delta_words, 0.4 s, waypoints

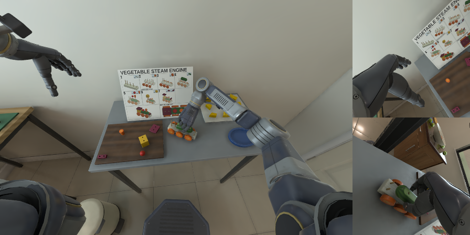R 47 513 378, -26 96 12, -40 0 -92, 19, tips 16 22 124, 16 67 125, 7 45 63, -10 43 56, -22 41 51. L -371 220 352, 0 100 0, -3 0 -100, 96, tips 15 12 123, 21 -106 124, 4 -106 125, -13 -107 122, -28 -104 102. Base. Camera 578, 0 75 66, 100 0 0

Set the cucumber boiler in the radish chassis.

R down 9 tipaway 0 close 14t502523493i503478493m500500500r500500500l501499501 L right 0 tipaway 0 B500500500
